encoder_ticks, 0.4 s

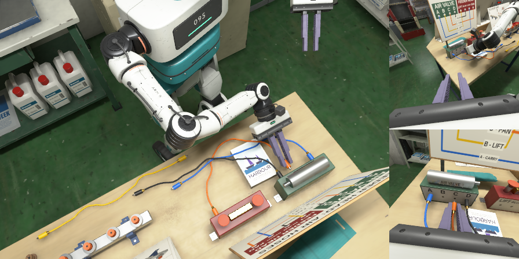R joints 83 10 -108 94 -150 88 112, 587 -49 49, 76 -22 -61, -27 -96 0, 13. L joints 95 108 -97 136 -68 37 -29, 402 266 199, 59 -59 -55, -71 -70 -1, 24. Torso joints 387. Base. Camera 689 -480 1136, -34 25 -91, 70 71 -7
2989,2158,817,3119,345,3055,3326,13,3131,3272,949,3591,1269,2469,1715,24,387,0,0,2048

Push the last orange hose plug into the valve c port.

2989,2159,818,3112,346,3049,3320,0,3131,3273,949,3591,1269,2469,1715,24,387,0,0,2048
